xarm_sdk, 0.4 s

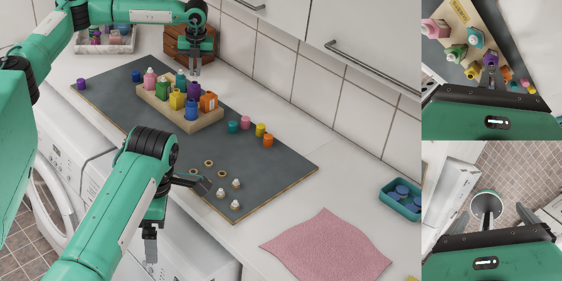R 471 -172 306, 0 0 -100, 0 -100 0, 110. L 507 659 153, 0 0 -100, 100 -1 0, 11. Base. Camera 572 -866 1101, 0 78 -63, 100 3 3
right.set_servo_cartesian([470.6, -171.8, 305.6, 179.9, 0.1, 0.0])
right.set_gripper_position(850)
left.set_servo_cartesian([506.7, 659.0, 153.0, -179.9, -0.2, 89.2])
left.set_gripper_position(86)
base.move(0.0, 0.0, 0.0)

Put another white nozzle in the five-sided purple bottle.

right.set_servo_cartesian([470.5, -171.9, 305.6, 180.0, 0.1, 0.0])
left.set_servo_cartesian([507.1, 657.5, 141.9, -180.4, -0.2, 89.2])
left.set_gripper_position(1)
